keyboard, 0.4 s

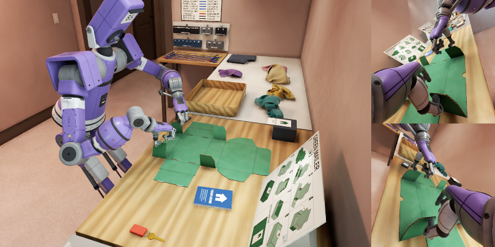R -94 631 1023, 14 99 9, 80 -17 57, 24, tips 19 22 105, 16 78 108, 6 44 74, -10 40 66. L -34 633 1203, 5 99 -16, -29 17 94, 25, tips 20 -21 105, 16 -78 108, 6 -44 74, -10 -40 66. Base. Camera 701, 0 46 89, 100 1 0

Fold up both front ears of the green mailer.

R> d15 f32 w31 e10 z7 thumb -3 -4 1 L> a7 f32 s34 q9 z6 thumb -2 3 1
